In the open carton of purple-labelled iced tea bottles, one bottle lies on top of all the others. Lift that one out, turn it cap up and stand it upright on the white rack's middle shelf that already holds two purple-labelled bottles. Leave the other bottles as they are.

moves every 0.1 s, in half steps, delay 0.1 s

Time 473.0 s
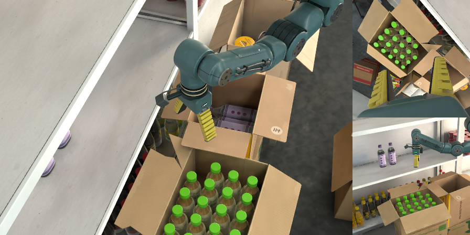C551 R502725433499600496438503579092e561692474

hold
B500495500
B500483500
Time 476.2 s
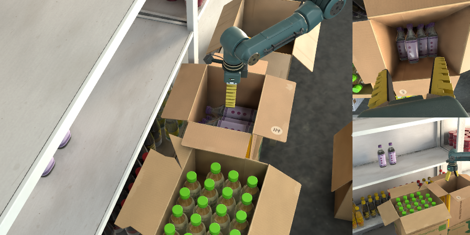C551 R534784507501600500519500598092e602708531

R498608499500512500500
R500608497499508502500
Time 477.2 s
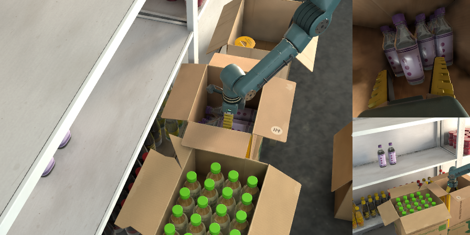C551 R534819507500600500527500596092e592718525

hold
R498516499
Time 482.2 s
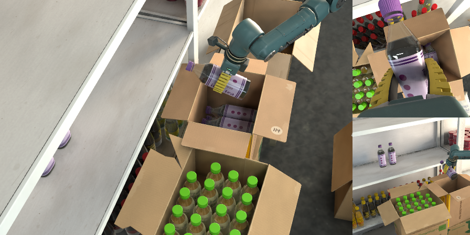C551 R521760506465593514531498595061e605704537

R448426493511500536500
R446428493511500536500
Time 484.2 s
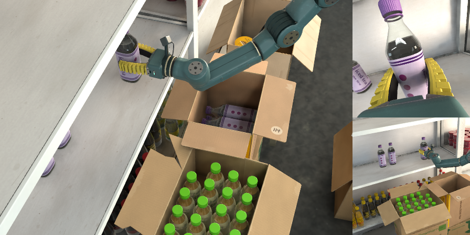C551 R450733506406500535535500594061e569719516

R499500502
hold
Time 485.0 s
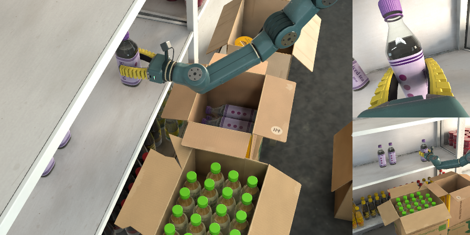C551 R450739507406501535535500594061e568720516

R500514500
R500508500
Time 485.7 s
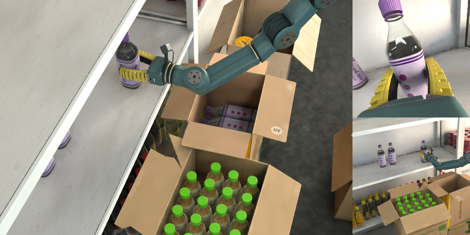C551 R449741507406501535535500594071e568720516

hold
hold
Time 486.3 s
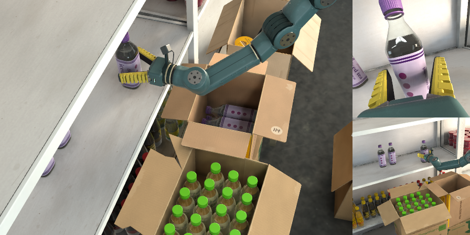C551 R451741506406502535535500594092e569720516

R566494475493500478500
R577488471489500473500
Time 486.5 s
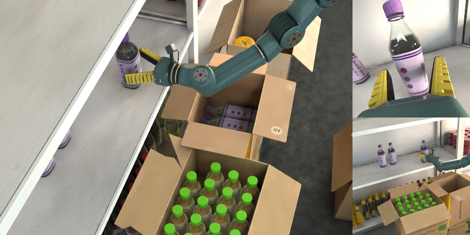C551 R458741503407510535535500594092e575720517

R576484472487502468500
R569484474487502466500
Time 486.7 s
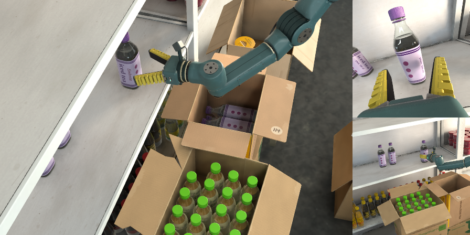C551 R464740501408519534535500594092e579719517

R556482477487502466500
R551484480487502466500
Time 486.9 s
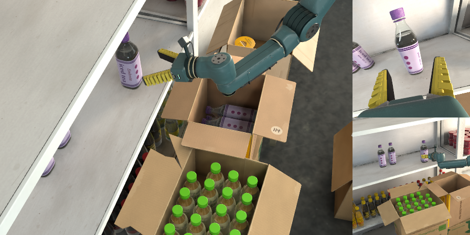C551 R473737498412535533535500594092e584716519

R540486484491500471500
R529490488493500478500
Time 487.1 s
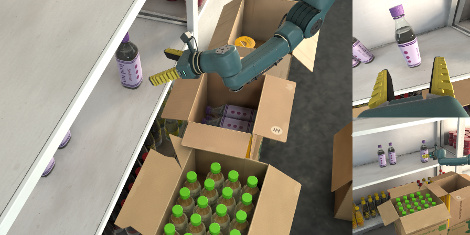C551 R477736496417546531535500594092e586713520

R515494494
R504498498498502496500
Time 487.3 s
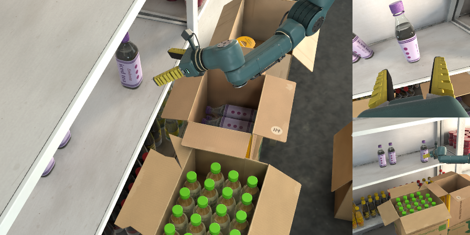C551 R479735495419550530535500594092e586712520

hold
hold
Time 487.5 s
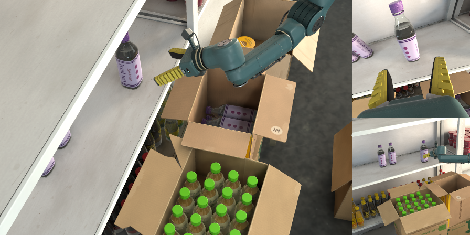C551 R479735495419551530535500594092e586712520

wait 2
R499498502
R500498503
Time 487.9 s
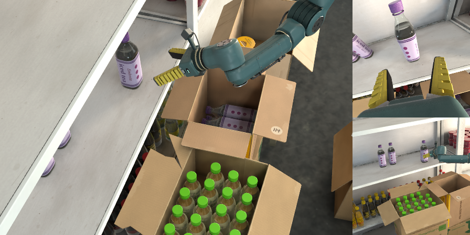C551 R479735495419551531536500593092e586712520

hold
hold
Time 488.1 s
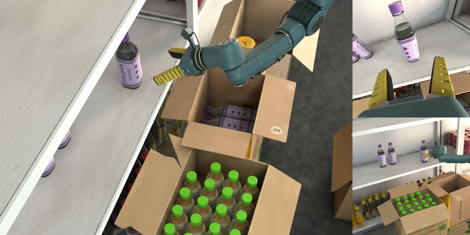C551 R479735496419551531536500593092e586712520

hold
hold
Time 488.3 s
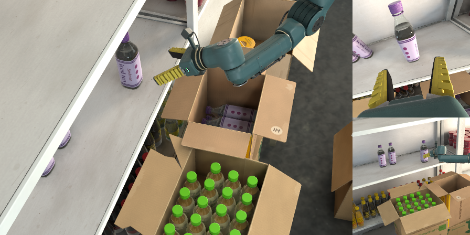C551 R479735496419550531536500593092e586712520

hold
hold
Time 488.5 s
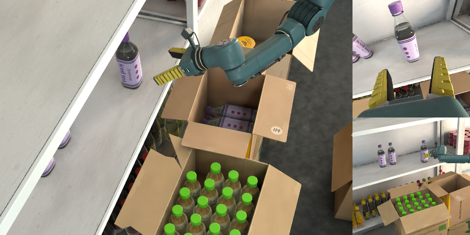C551 R479735496419550531536500593092e586712520

hold
hold
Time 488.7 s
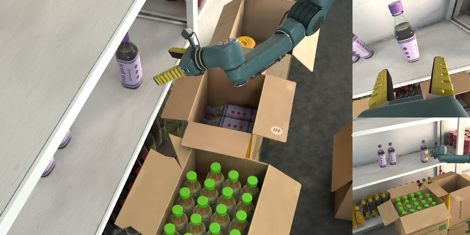C551 R479735496419550531536500593092e586712520

hold
hold
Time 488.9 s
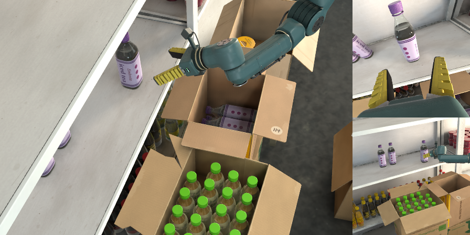C551 R479735496419550531536500593092e586712520

done
